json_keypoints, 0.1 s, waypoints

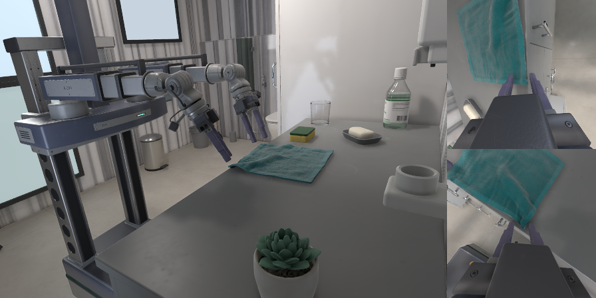R 696 -95 902, 46 17 -87, 48 -87 8, 32. L 697 102 899, 44 -16 -88, -90 -2 -44, 35. Camera 1125 -721 1183, -54 77 -32, 83 55 -8
{"right": {"points": [640.3, -115.0, 1006.8, 683.1, -71.7, 900.1, 708.3, -117.5, 904.5]}, "left": {"points": [644.4, 121.8, 1005.3, 672.5, 101.8, 887.1, 721.9, 102.7, 911.5]}}

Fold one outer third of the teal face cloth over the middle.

{"right": {"points": [641.8, -110.3, 1007.2, 676.5, -75.7, 894.2, 718.2, -108.4, 910.6]}, "left": {"points": [645.3, 119.4, 1006.2, 674.2, 100.5, 888.0, 723.4, 101.9, 912.7]}}
